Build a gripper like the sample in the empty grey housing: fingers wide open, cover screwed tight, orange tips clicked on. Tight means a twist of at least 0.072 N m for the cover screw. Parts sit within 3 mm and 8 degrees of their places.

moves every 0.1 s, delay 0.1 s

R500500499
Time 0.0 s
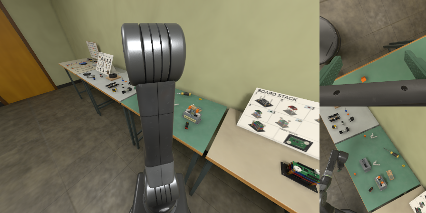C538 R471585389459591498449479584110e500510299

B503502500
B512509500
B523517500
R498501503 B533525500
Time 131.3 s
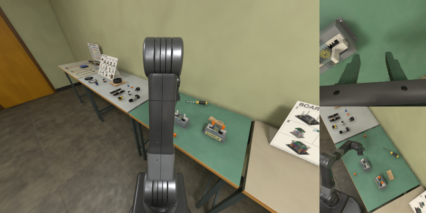C538 R528623417506595530447477582044e506517322

R489506524501452483500
R490507524500452482500
R490508524500452482500
R490508524501453482500
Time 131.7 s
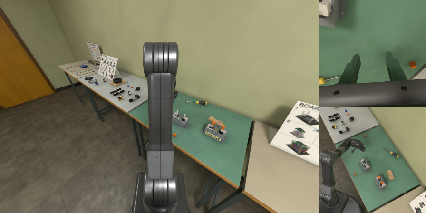C538 R523626428507593536403498524044e504520330

R490507524501453481500
R489508523501453480500
R489508524501453479500
R490508524501454478500
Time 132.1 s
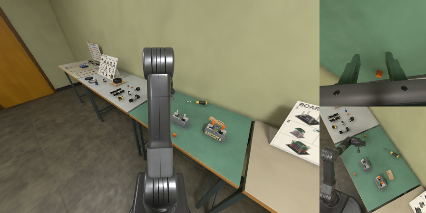C538 R518630439506591541415526455044e502525338

R490508525502454478500
R490509524502454478500
R490508524502455477500
R489508524502455476500
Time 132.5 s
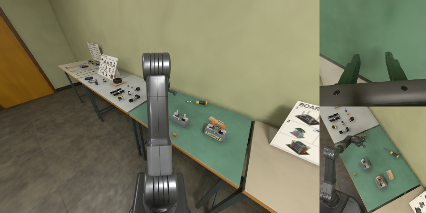C538 R513634451505588548485548414044e499531347

R489508524502455475500
R490507525503456474500
R490507525503457474500
R489507524503457473500
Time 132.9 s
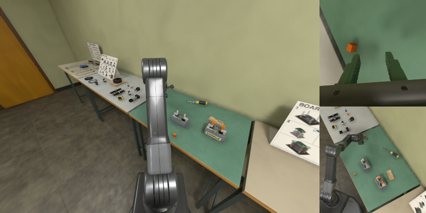C538 R509638461505584553550544426044e498536352

R489505525504457472500
R489504525504458472500
R491503522504463475500
R493502517504470479500
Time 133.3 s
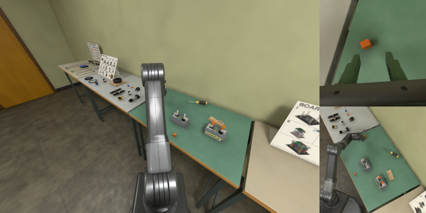C538 R504640472503580560596515476044e496542359

R496499510503483487500
hold
hold
hold
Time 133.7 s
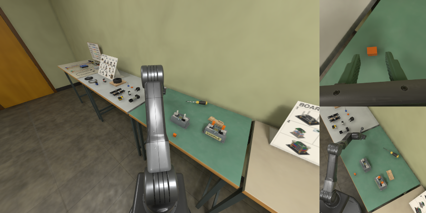C538 R503641476502578563600500497044e495545362

hold
R499506504
R499512510500499500500
R499515512
R500513510
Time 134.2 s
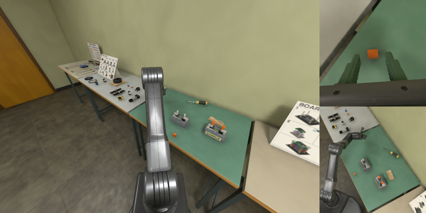C538 R502644479502578563600500498044e495548364

R501510507
R501508506
R500505503
hold
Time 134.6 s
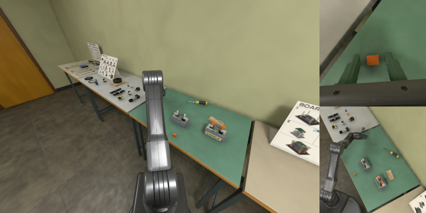C538 R502649483502578563600500498044e494553368

hold
hold
R500499500500500500460
R500499500500500500460
R500499499500500500460
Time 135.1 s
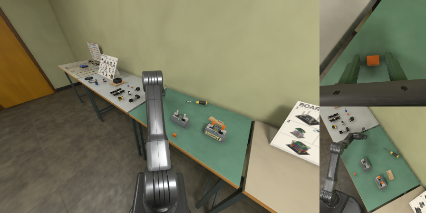C538 R502649483502578563600500498044e494554368

hold
R501499499500500500462
hold
R500497499501500500500
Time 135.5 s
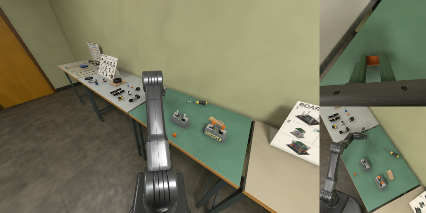C538 R502649483502578563600500498020e494554368

R501488498502499499500
R503477495504498496500
R509469485506496492500
R514466474508493489500
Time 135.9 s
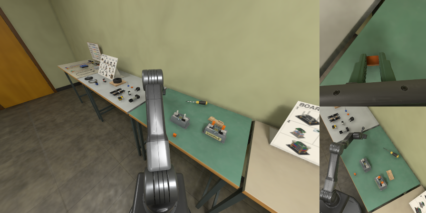C538 R503644482503576565600497499020e495551366

R517467466509489489500
R518472462508486491500
R518477460508485493500
R519480458508485494500
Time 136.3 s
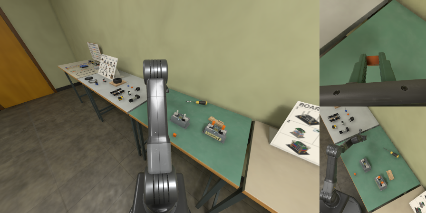C538 R510631469503567574597481513020e500536353

R519482456509486494500
R519483455509487495500
R520484454506487498500
R520486453502487502500
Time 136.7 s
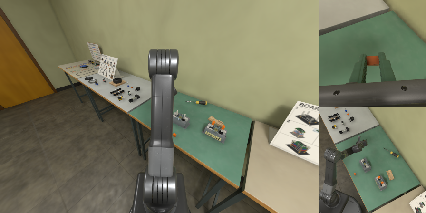C538 R520621448490556583589469532020e510523336

R519489451499486505500
R519491450496486506500
R519493450493486506500
R519496450490486505500
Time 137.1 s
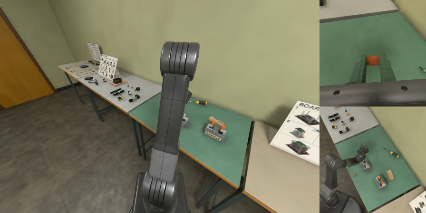C538 R527617430473556579584474548020e519519325

R518499452487486503500
R517501456485487500500
R516505461485488498500
R515508467485489497500
